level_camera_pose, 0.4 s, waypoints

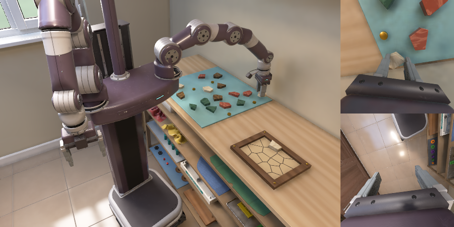R -290 578 535, 0 100 0, 92 0 39, 94. L 510 734 1159, 11 99 1, -9 0 100, 39. Base. Camera 1645, -1 60 80, 100 2 0
R427644384500600500592500539094 L627683540511599501491500600039 B500500500

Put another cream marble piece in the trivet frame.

L619675506511599501499500600036
